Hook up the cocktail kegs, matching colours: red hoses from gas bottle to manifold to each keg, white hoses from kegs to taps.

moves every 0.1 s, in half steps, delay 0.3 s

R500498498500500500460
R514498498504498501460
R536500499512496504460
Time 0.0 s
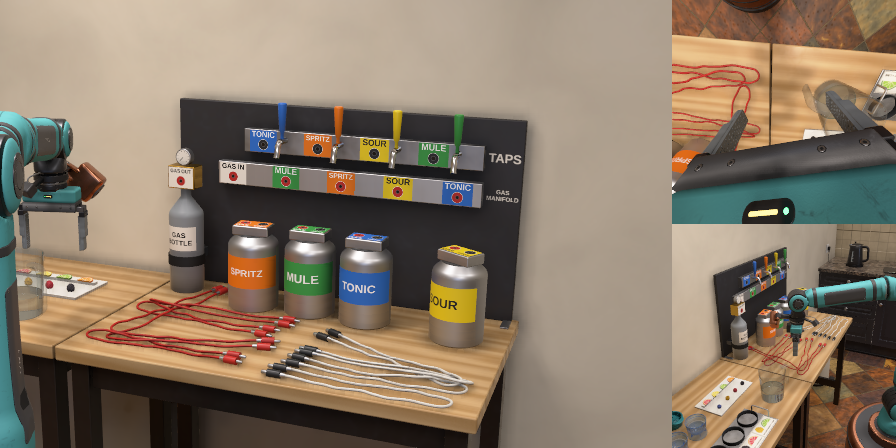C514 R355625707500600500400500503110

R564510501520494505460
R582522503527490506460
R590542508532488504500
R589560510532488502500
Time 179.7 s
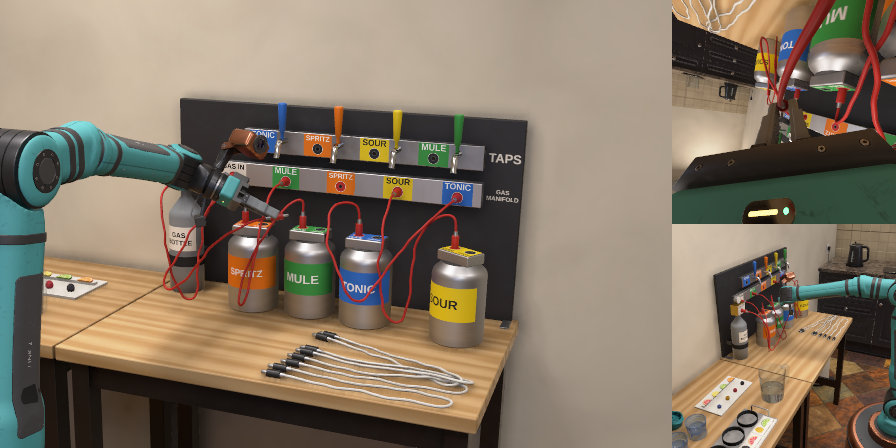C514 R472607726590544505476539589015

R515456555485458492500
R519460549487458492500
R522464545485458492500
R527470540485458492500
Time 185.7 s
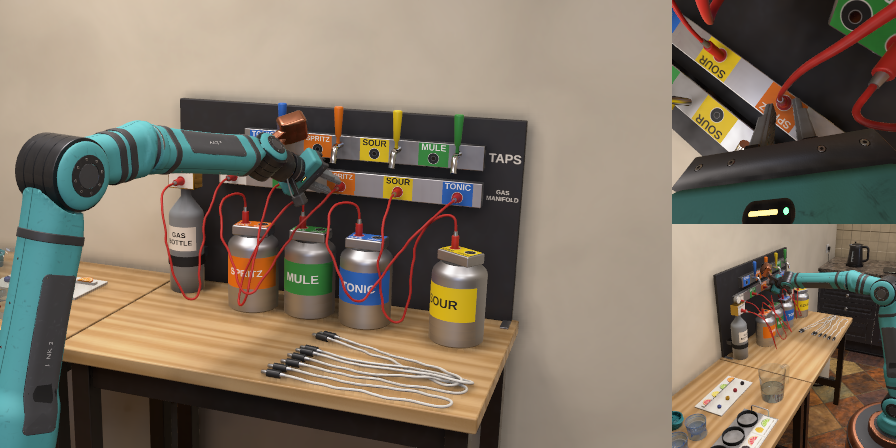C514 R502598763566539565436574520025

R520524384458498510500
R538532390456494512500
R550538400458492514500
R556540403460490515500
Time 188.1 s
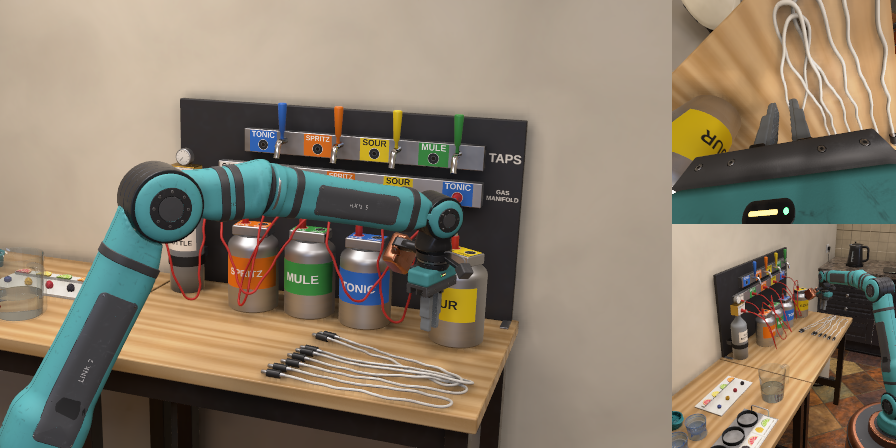C514 R552651671500600503438502422017

hold
hold
hold
hold
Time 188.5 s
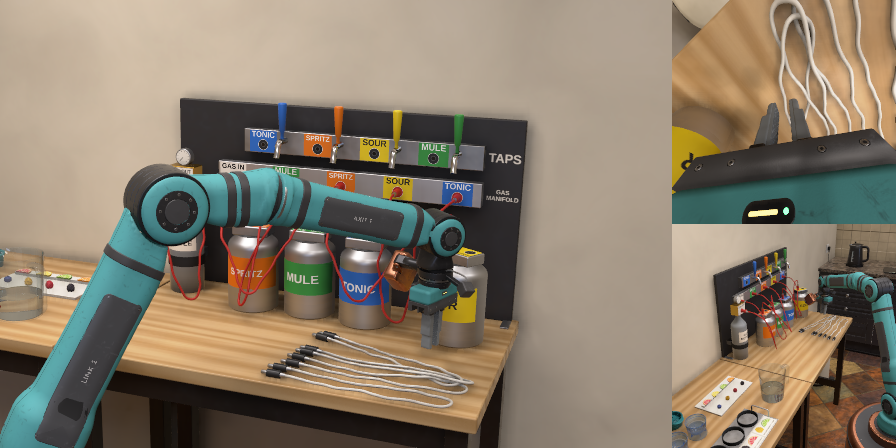C514 R552660670498600501438500421017

R498526498
R498552498
R498562500
R498548500
R498530500
R498520498
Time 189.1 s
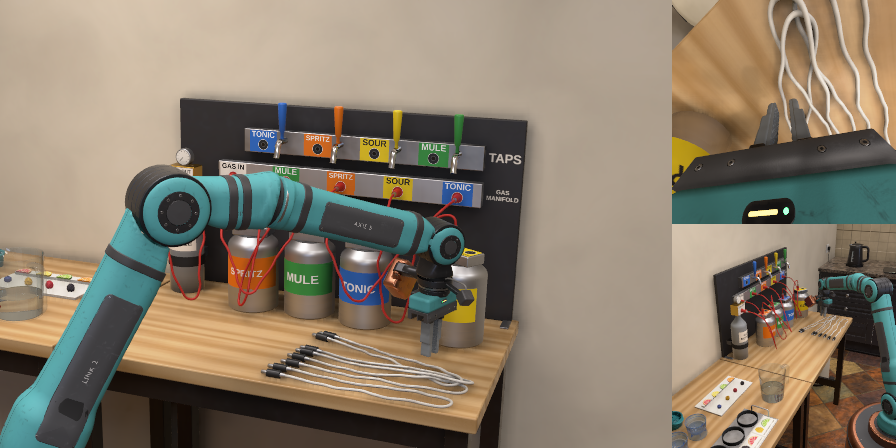C514 R552666670498600501438500421017

hold
hold
hold
R498498498500500500484
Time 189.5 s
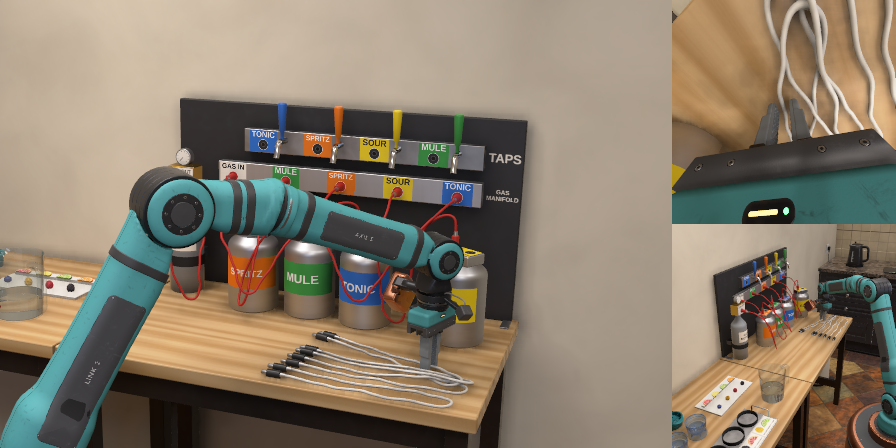C514 R552672670498600501438500421017

hold
hold
hold
hold
hold
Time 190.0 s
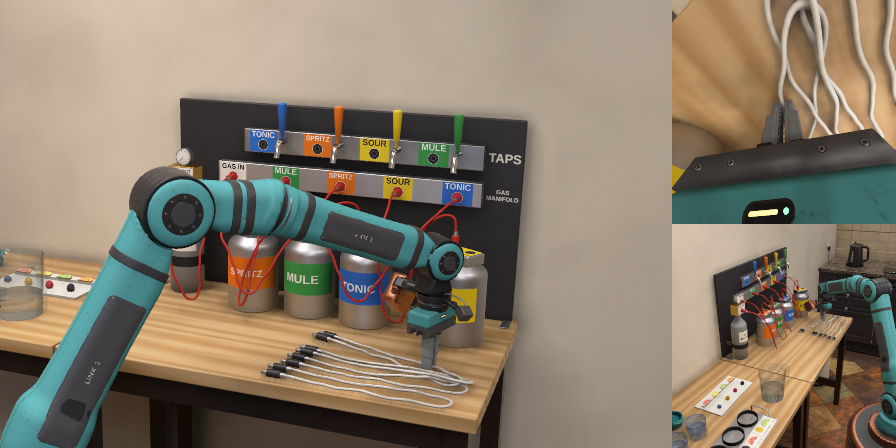C514 R552672670498600501438500421005

R498476498
R498452498498500498500
R496420497493498493500
R495402495488496488500
R493386493484494484500
R491376491482494483500
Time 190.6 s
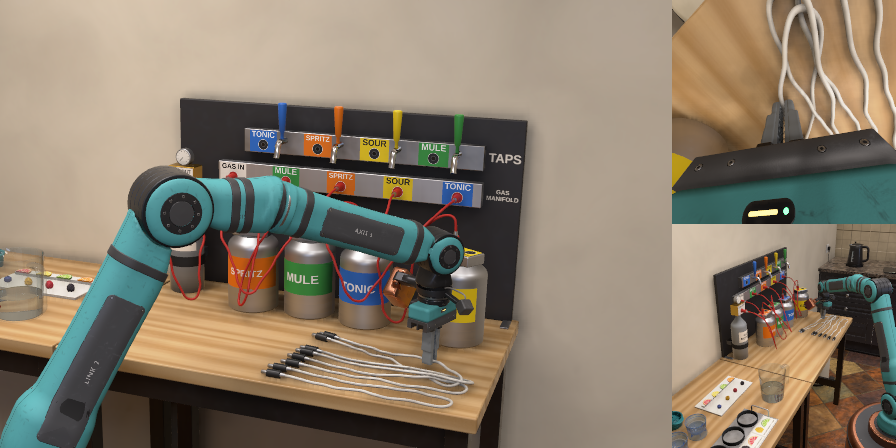C514 R552667670499600500438500421005

R489372492480494481500
R487368492480494481500
R487370490480494481500
R487368492480492481500
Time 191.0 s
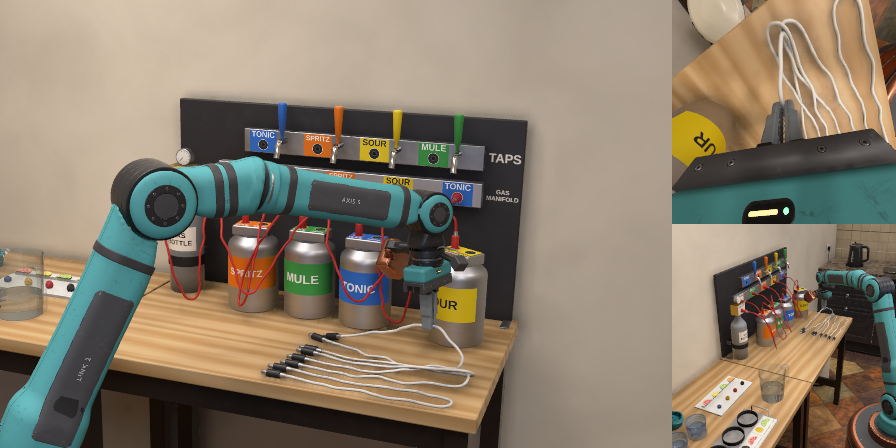C514 R551650669507599492441498420005

R489370492480494481500
R489370492481494479500
R489368492481494479500
R487366490481492479500
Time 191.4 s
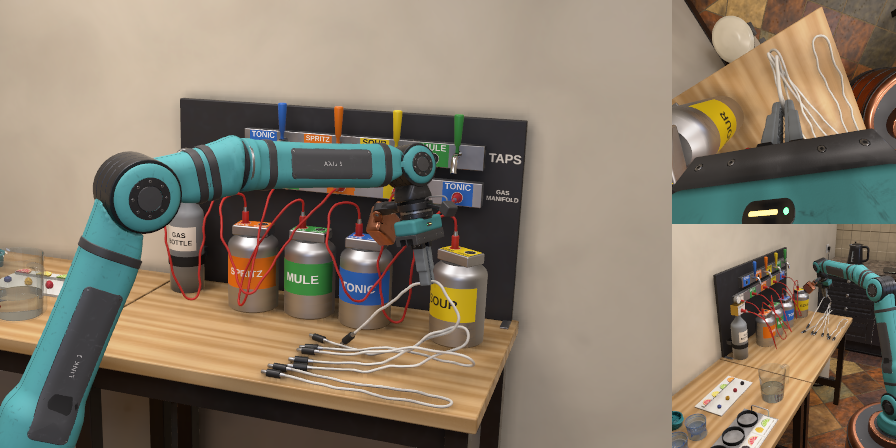C514 R549627668519596481444495418005

R485368492484492484500
R485370494489494488500
R484372496497494495500
R484372496500494500500
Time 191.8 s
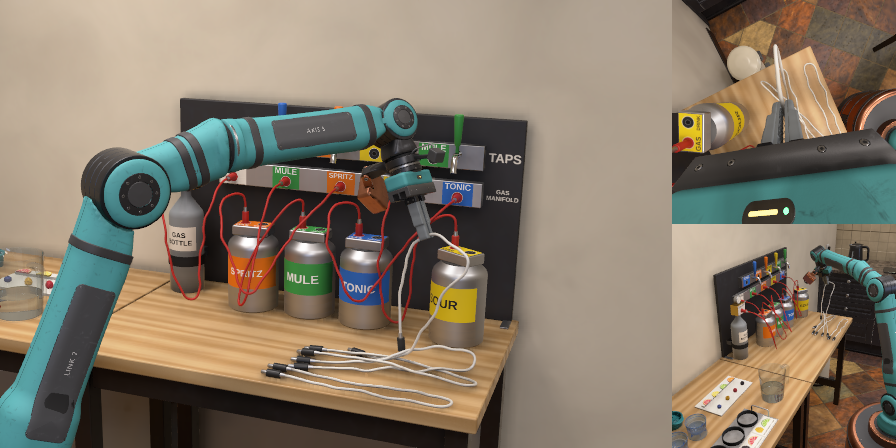C514 R548604667532590471446491416005

R482374498500494500500
R478374499500494500500
R461380505500494498500
R444388510502494498500
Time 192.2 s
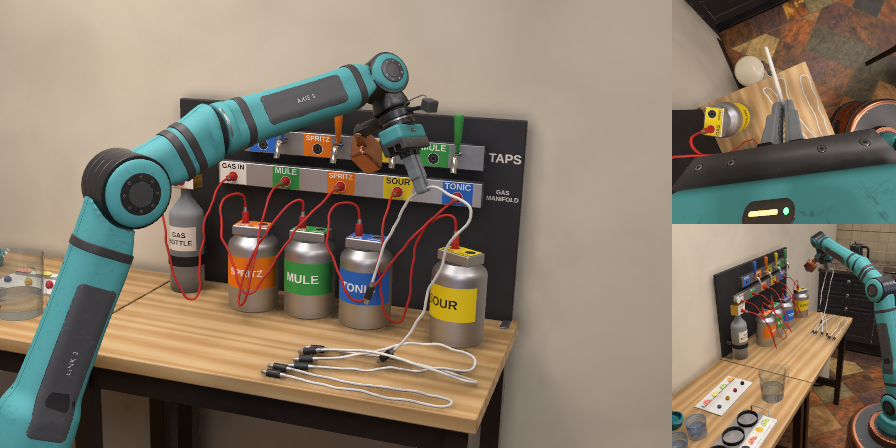C514 R545578666537588469450490414005

R423402518505494497500
R410414524506494497500
R397430530506494497500
R392442535506494499500
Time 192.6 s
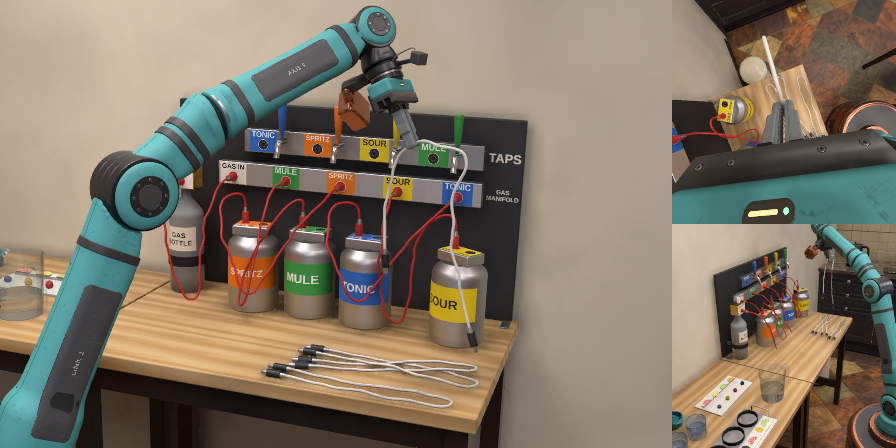C514 R538557668538588471453491412005

R386454537508496499500
R384464538508496499500
R382470538508496499500
R379476540508494499500
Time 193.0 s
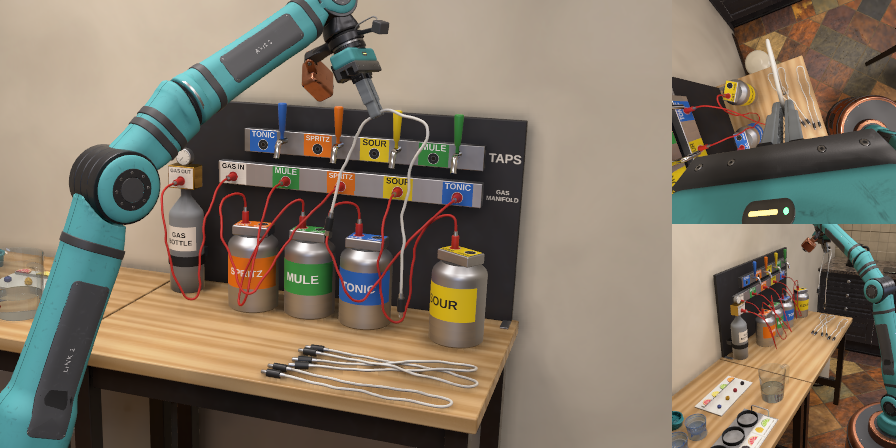C514 R520545674541588476457496410005

R381482542508494501500
R379486542508496501500
R379492542508496501500
R377494541508496501500
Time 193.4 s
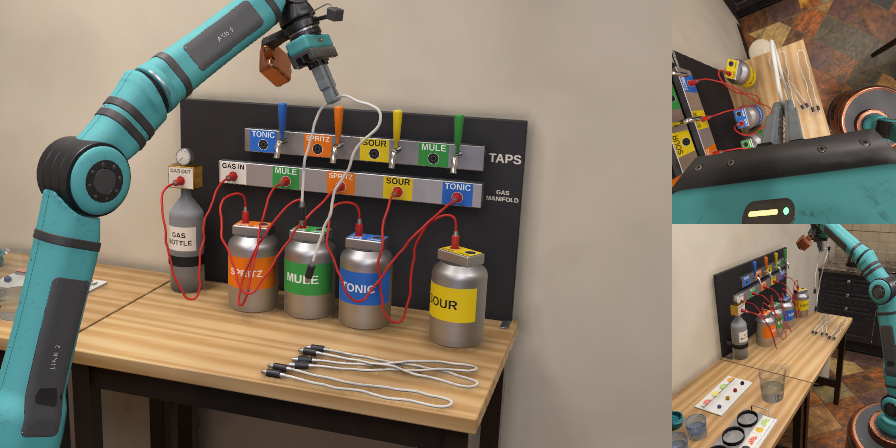C514 R499540682543589481459500409005

R377498539508494501500
R379502540508494503500
R379506542
R379508542506496503500
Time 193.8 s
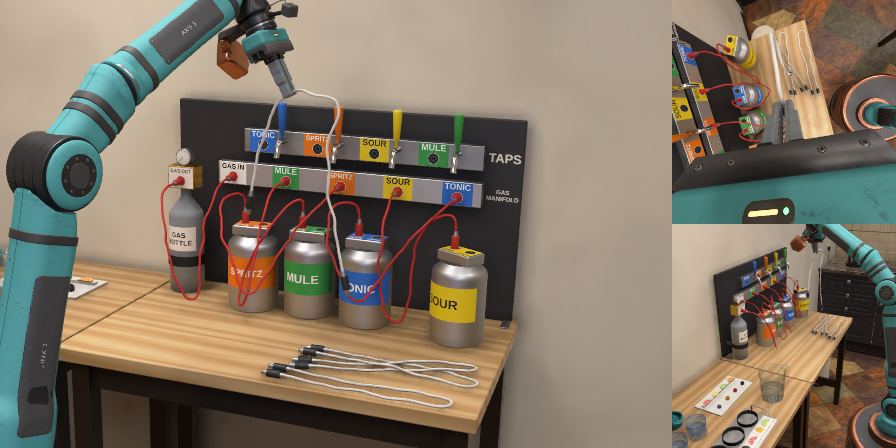C514 R480539689543589486461504408005

R379514542504496503500
R378518537503494505500
R380524538
R382530538501496504500
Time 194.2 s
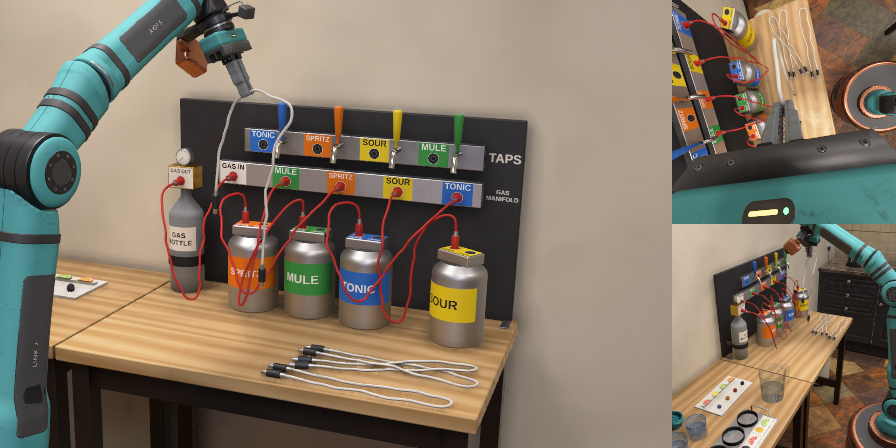C514 R456541698542590490464507407005

R384538536499496504500
R386544535497496506500
R391554531495498505500
R397564532493500505500
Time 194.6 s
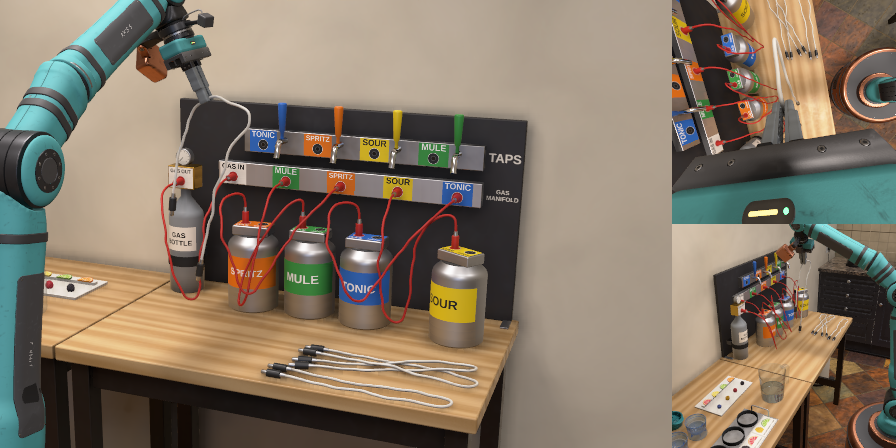C514 R437545704541591492466507406005

R403574527491502505500
R410582524489502507500
R419594517487504506500
R427600514485506506500
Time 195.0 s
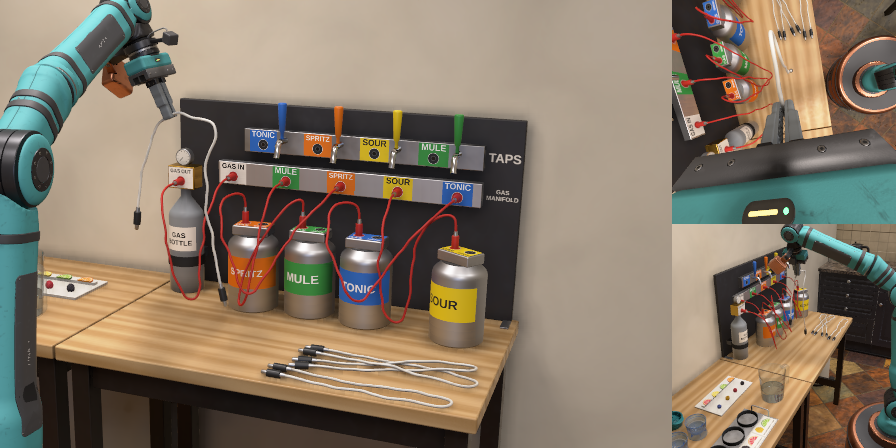C514 R415556712539591490468503405005

R436606511487506504500
R442608512492502503500
R456612510
R473614504
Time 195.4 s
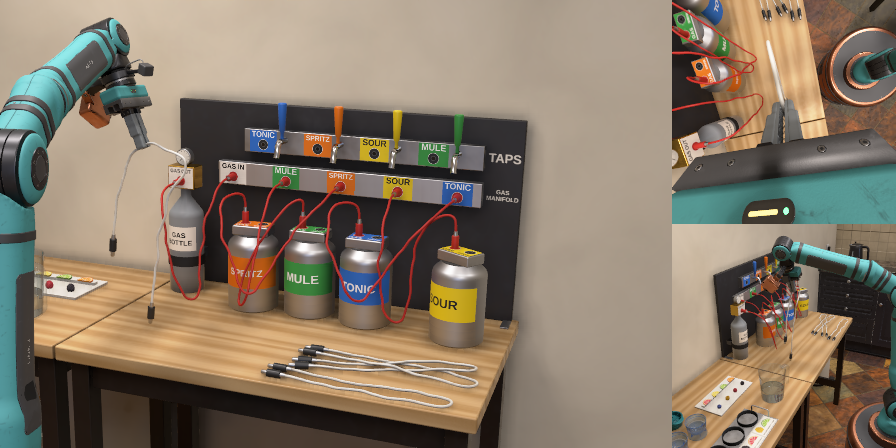C514 R400573715536591481465494406005

R506614497
R538608487502502500500
R568598479
R582586475
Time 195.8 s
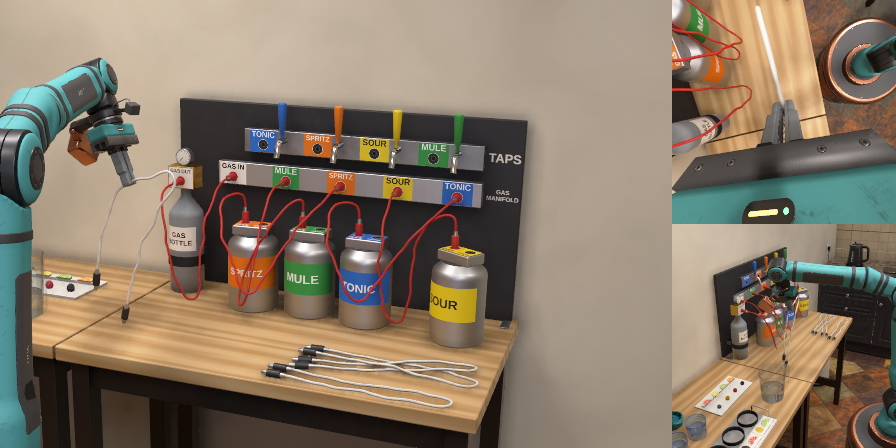C514 R393592717536591478465491407005

R591578472502498502500
R593576473
R595576471501496504500
R593578473503494505500
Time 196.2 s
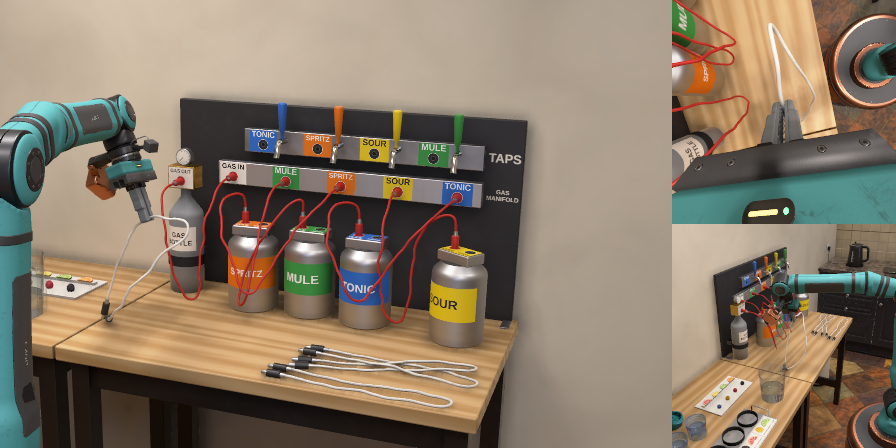C514 R405612714535591478464492407005

R591580472505494507500
R586582474507492509500
R584582473508492513500
R584584475510492516500
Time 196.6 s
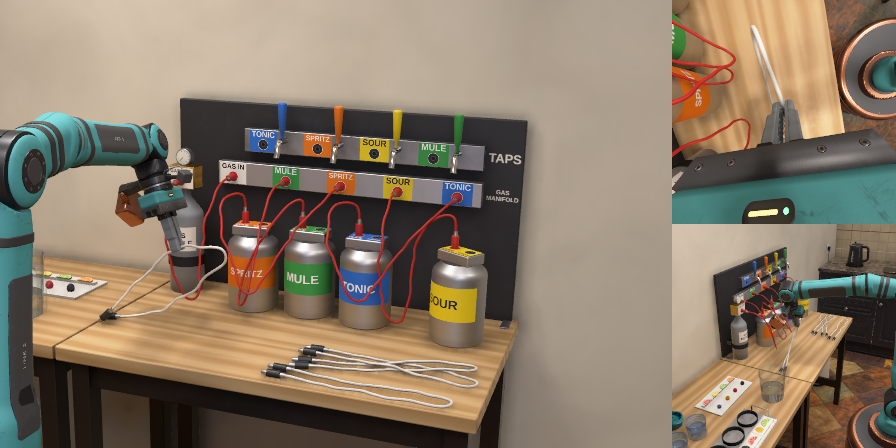C514 R422627709533592480466492406005

R582586475511494520500
R580588477511496522500
R576588476513496524500
R570586477513494526500
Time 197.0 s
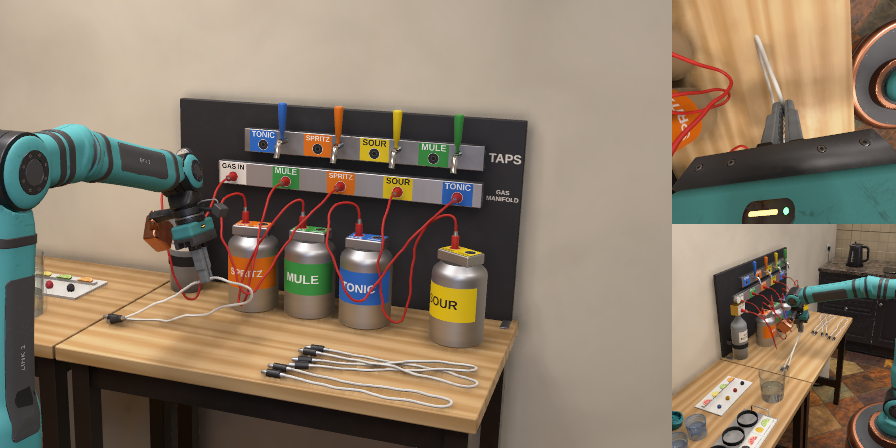C514 R438643705525596486471494404005

R559582480513492524500
R546570486511494522500
R527546492508496513500
hold
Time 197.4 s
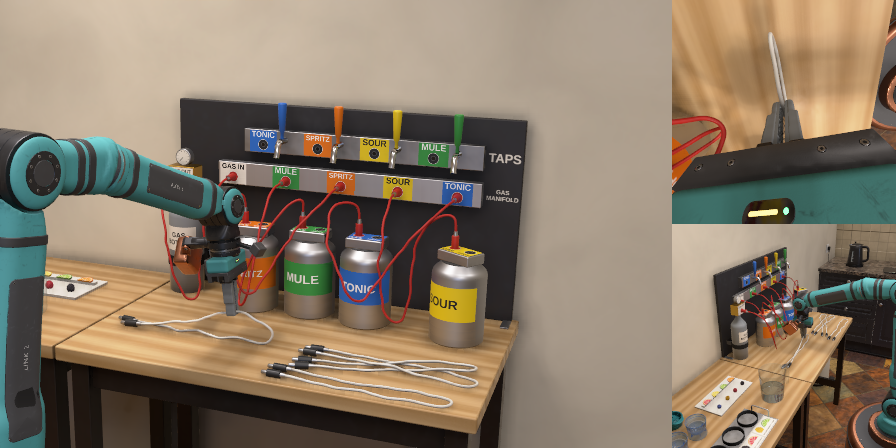C514 R451659701510599494475497403005

hold
R496496497500500500500
R498496498
R500500498
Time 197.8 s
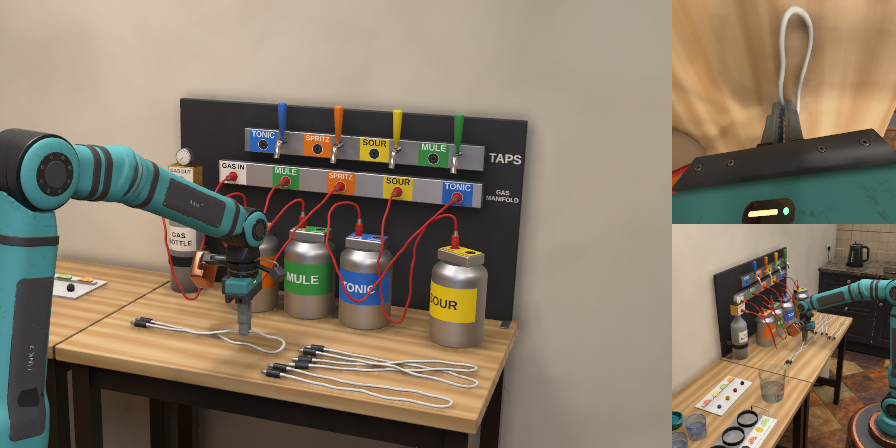C514 R457667699502600499478500402005

R502512498501500504500
R505524497503500506500
R505522497503500506500
hold
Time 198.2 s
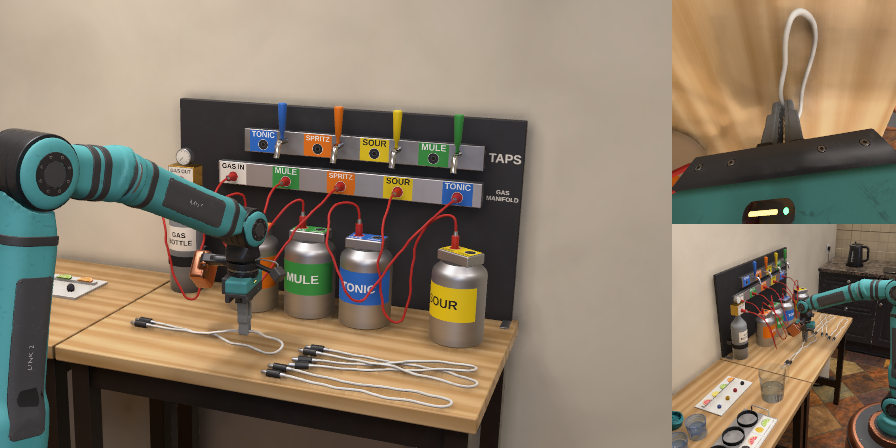C514 R457667699502600499478499402005

hold
R498498498
hold
R498498498500500500525
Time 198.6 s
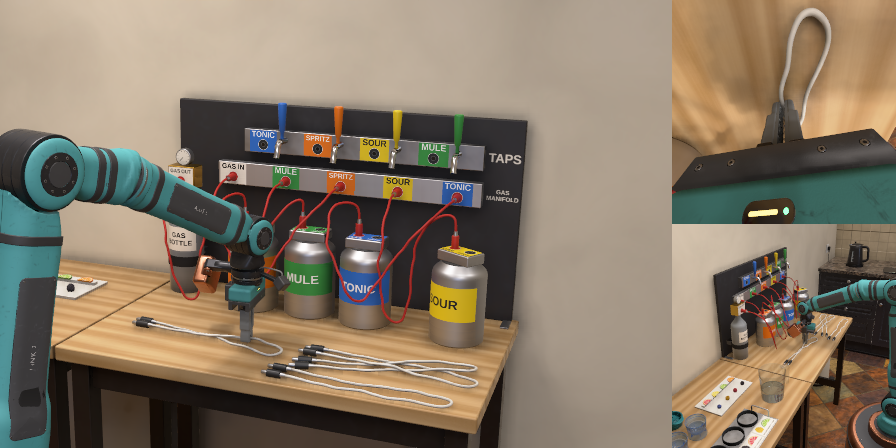C514 R457671699498600500478500402005

hold
hold
hold
hold
R498496500
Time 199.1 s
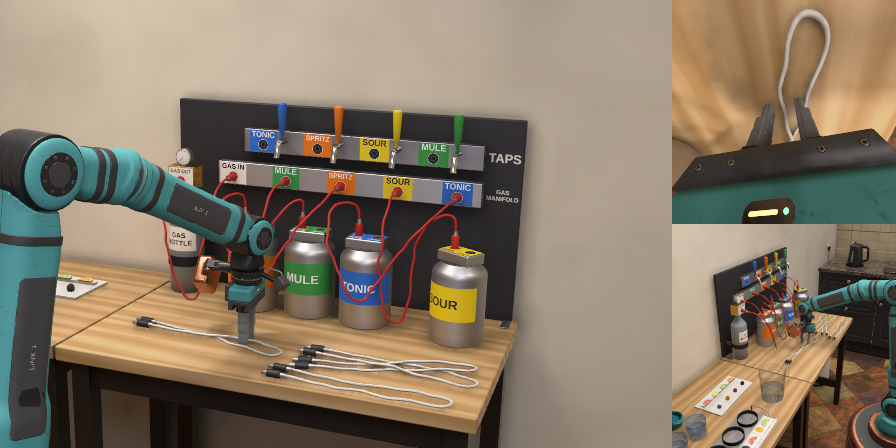C514 R457671699498600500478500402030

R498490500
R498476498
R498460498
R498440498
R500426498
R500420498
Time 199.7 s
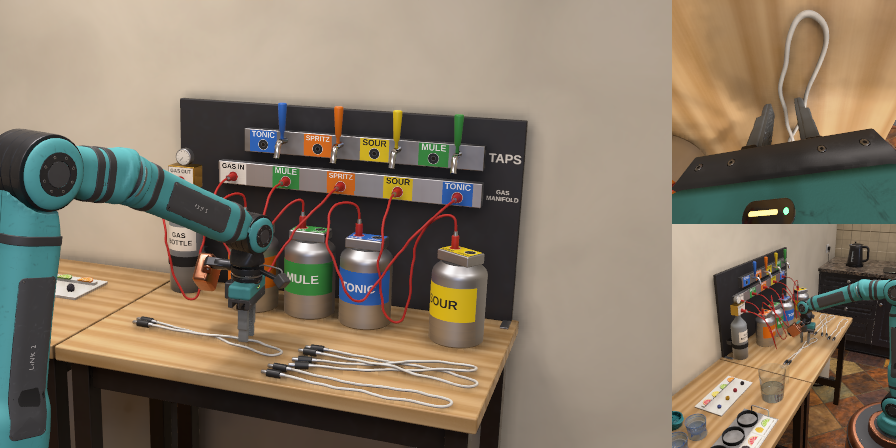C514 R457670699498600500478500402030

R500428498
R498452500
R498476500
hold
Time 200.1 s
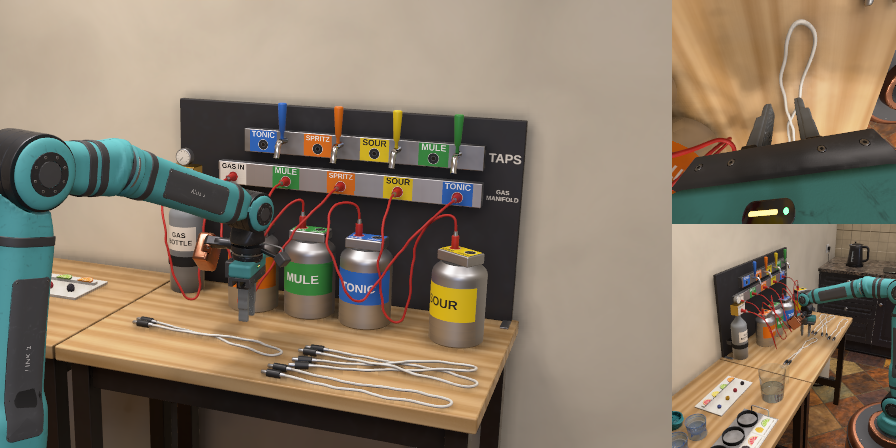C514 R458658699498600500478500402030

hold
hold
R475492505503502506494
R448486513506504515500
R418480523507506523500
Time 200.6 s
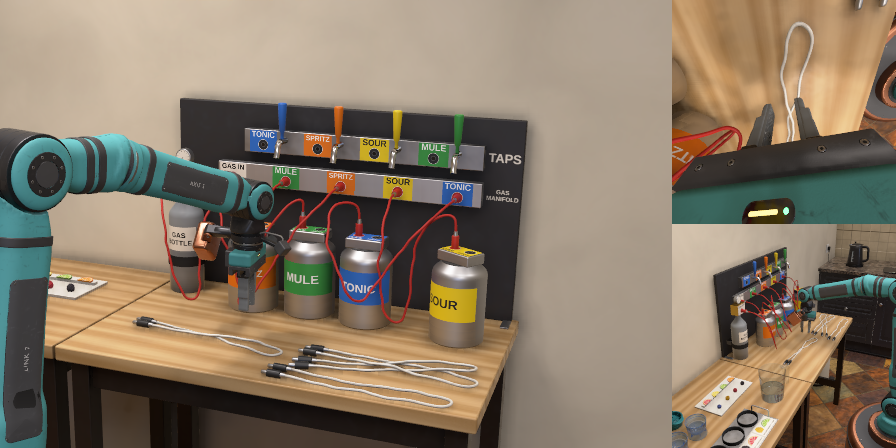C514 R458652699498600500478500402030

R401476529508506529500
R386474535509506534500
R378472537511508536500
R371474539513508538500
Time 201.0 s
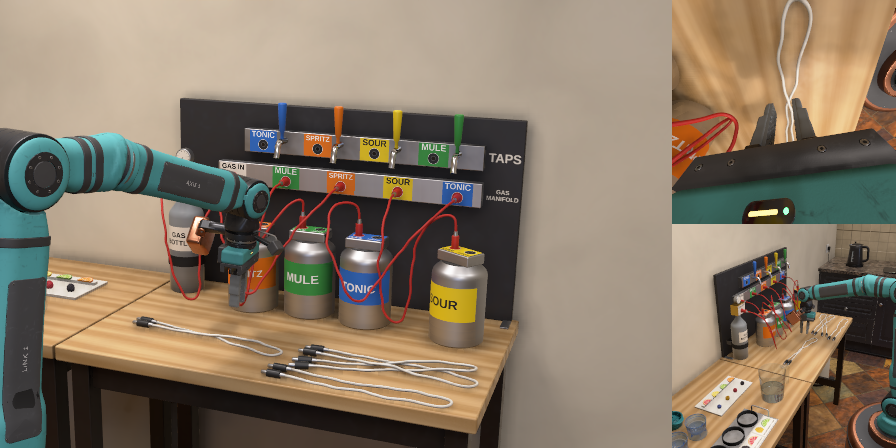C514 R450651701491600503476501403024

R371480539513508540500
R371492539513508540500
R378506537511508540500
R401530531508506531500
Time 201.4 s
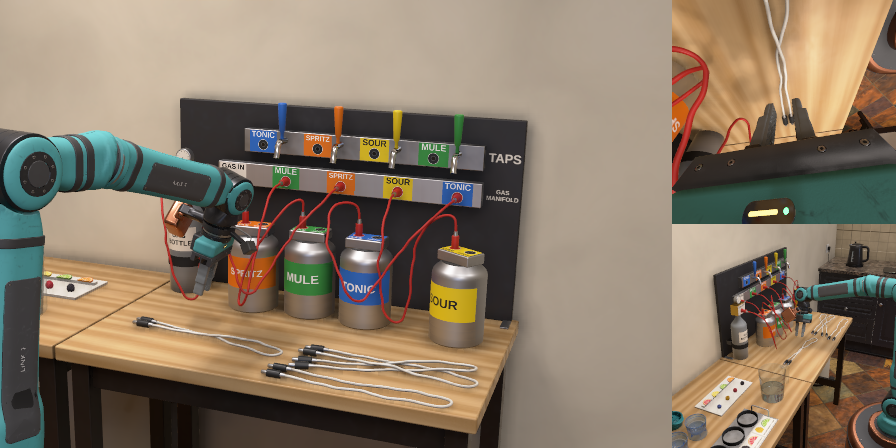C514 R432647707474596509472501404024

R430552521507504523500
R462562511504502513500
R484556502
R498536498
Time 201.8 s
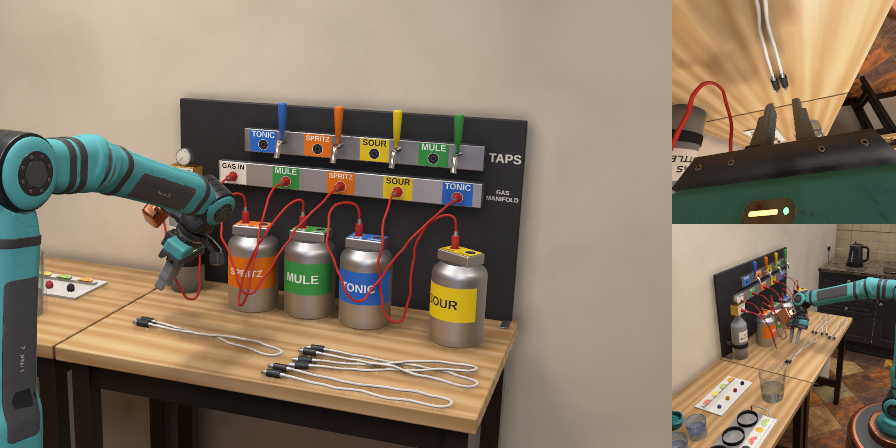C514 R408647715451585518467500406024

hold
hold
hold
R499512494
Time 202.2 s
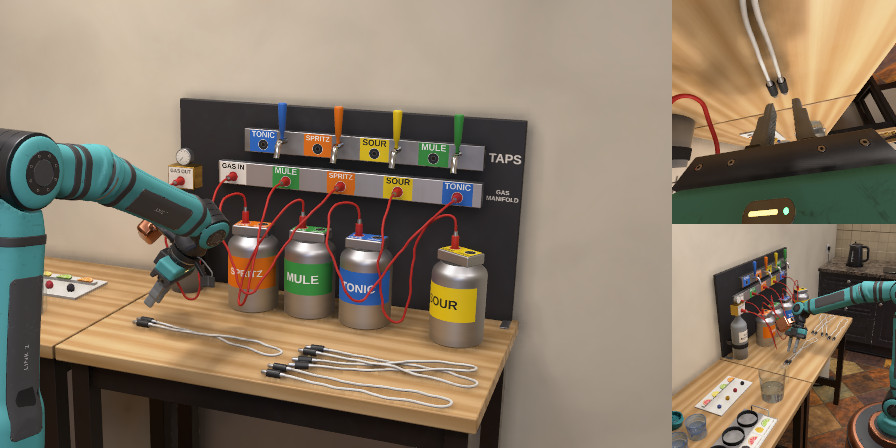C514 R404658716446582519466500406024

R502528488
R502540482
R502540482
R502536488
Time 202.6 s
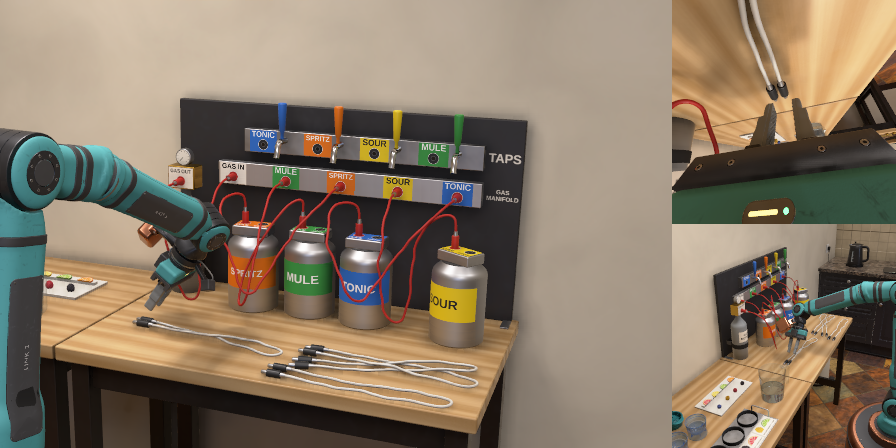C514 R404659716446582520466500406024

R501530494
R498524498
R498516498
R495508491
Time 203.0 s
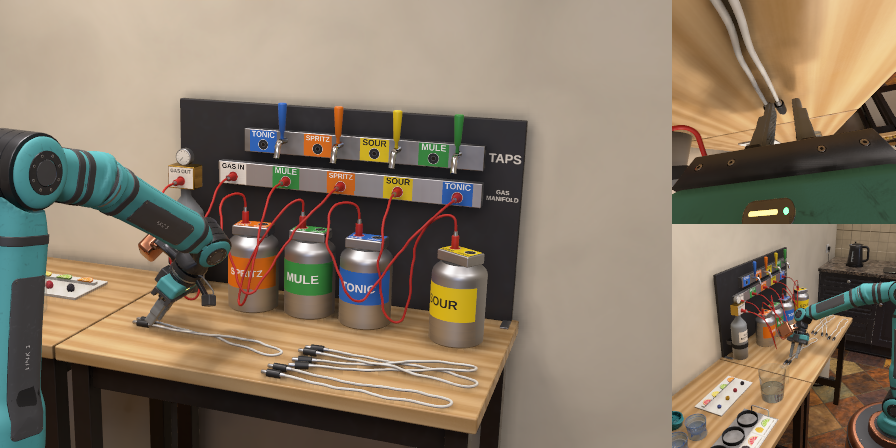C514 R405667714446582520466500406024

R494504483
R489500478
R487498478
R488498482
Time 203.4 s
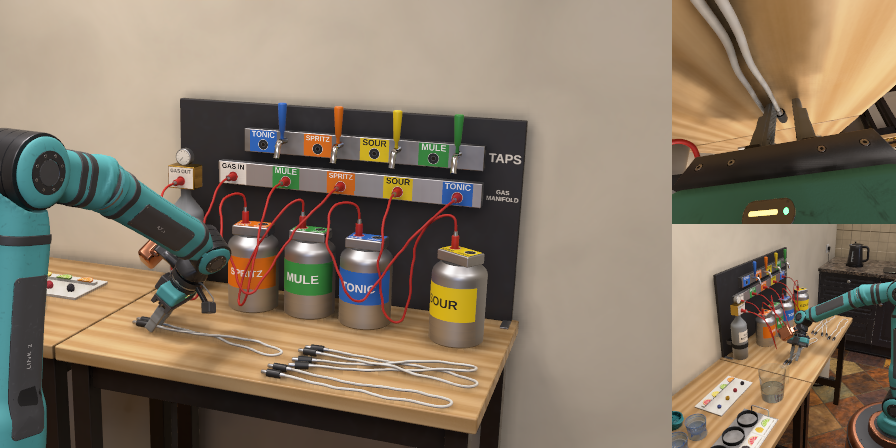C514 R404670713446582519466500406024

R491496489
R496498499
R497498508500500502500
hold
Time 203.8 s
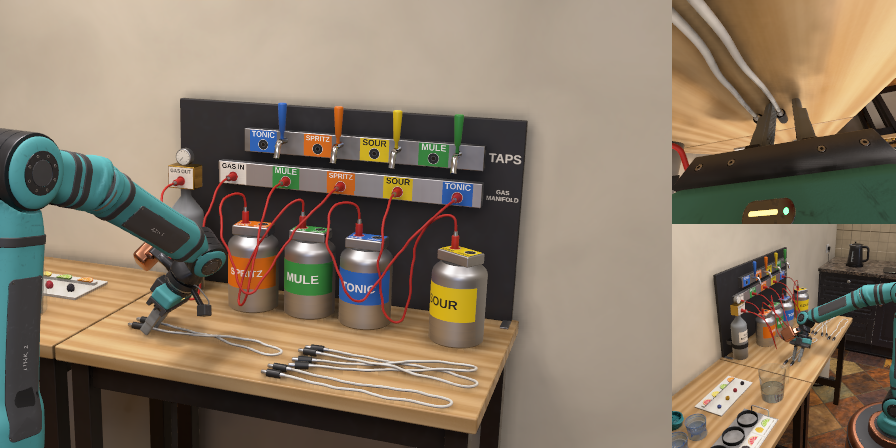C514 R403670709446582520466500406024

R499498504
hold
hold
R492498503500490500500
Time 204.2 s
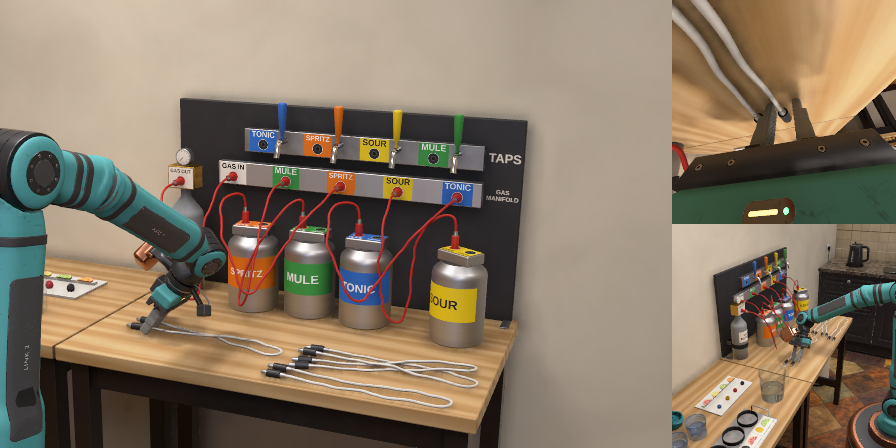C514 R402670711446582519466499406024

R484498510500482500500
R476500513
R472500510500492500500
R471498504
R475498505
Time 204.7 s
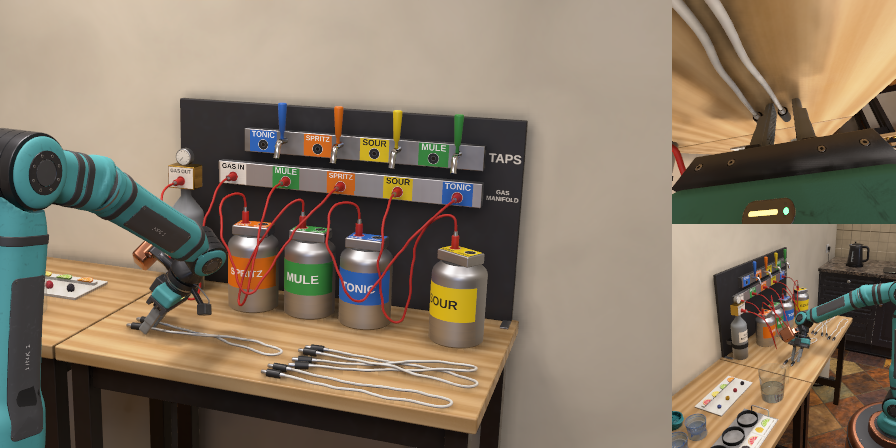C514 R401670711445582517471500404024

R486498502
hold
hold
hold
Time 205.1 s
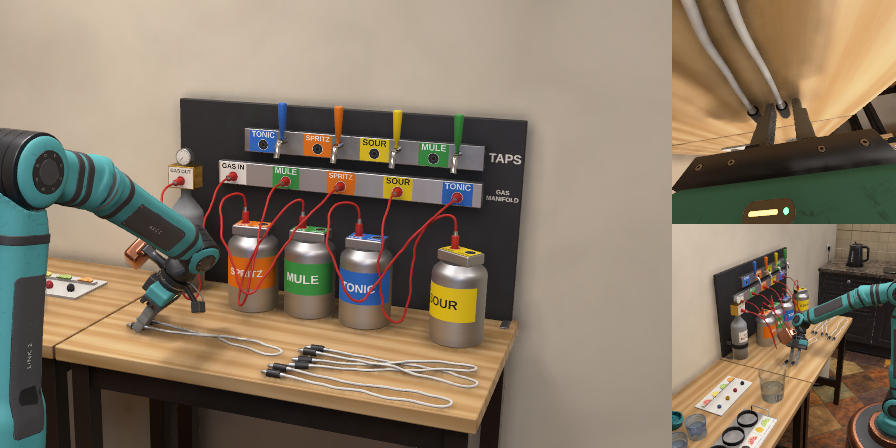C514 R397671713444582515474500403024

R498498498502500500476
hold
hold
hold
hold
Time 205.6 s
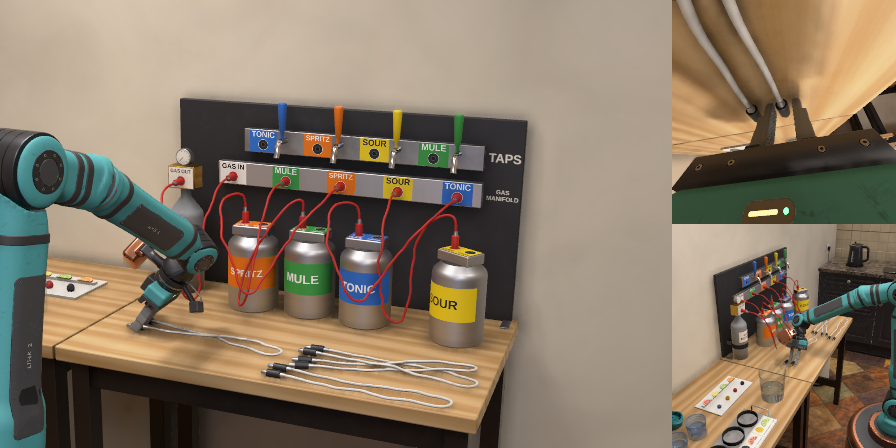C514 R396671713444582515474500403022

hold
R500472500
R504448499500500498500
R523424491503498492500
R547420480504494484500
R575422472508490475500
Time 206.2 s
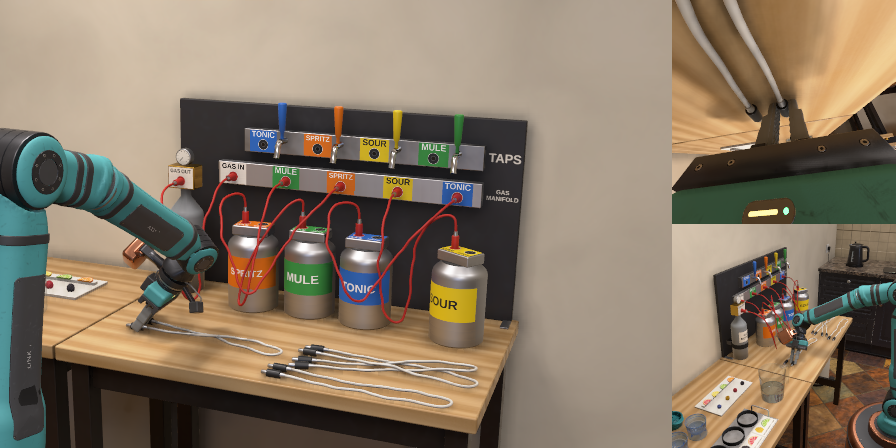C514 R396670713444581515474500403014

R593428469508488469500
R606436464511488465500
R612442463511486465500
R616448462509486463500
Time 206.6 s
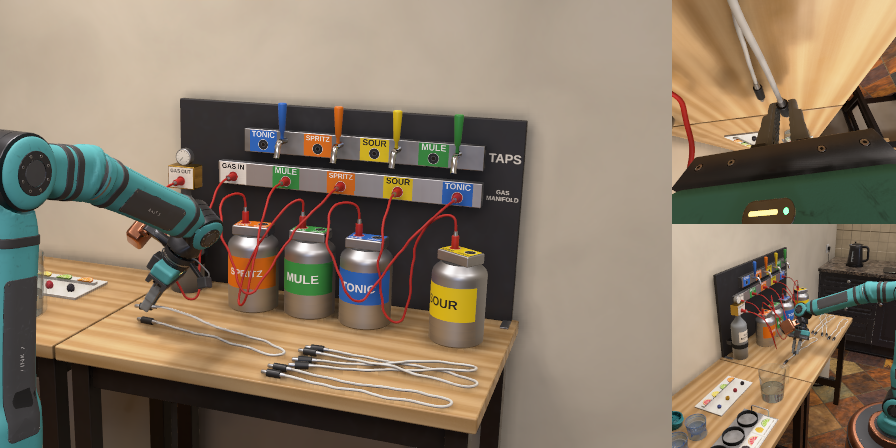C514 R403656711450585516477505403014

R616452464509486463500
R618454464509486463500
R620454464509486461500
R622454464507486461500
